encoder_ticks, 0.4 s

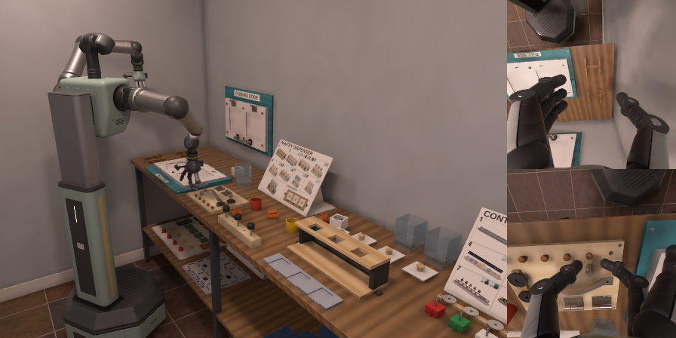R joints 82 115 -119 133 -60 -21 41, 179 -466 892, 0 1 -100, 49 87 1, 26, tips 0 -23 145, 23 103 129, 0 21 146, -23 102 129. L joints 139 18 -133 82 -76 49 12, 576 191 1273, -1 0 -100, 63 77 -1, 76, tips 0 48 145, 23 -46 147, 0 -46 146, -23 -46 147. Torso joints 824. Base. Camera -1369 -1562 1619, 85 42 -32, 44 -90 0
2984,3357,698,3562,1367,1813,2509,26,0,-23,145,23,103,129,0,21,146,-23,102,129,3635,2258,535,2983,1186,2608,2188,76,0,48,145,23,-46,147,0,-46,146,-23,-46,147,824,0,0,2048

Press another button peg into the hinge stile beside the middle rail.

2984,3354,698,3562,1366,1814,2512,26,0,-22,145,23,102,129,0,21,147,-23,102,129,3635,2257,534,2982,1186,2608,2187,76,0,48,144,23,-46,147,0,-46,146,-23,-46,147,824,0,0,2048
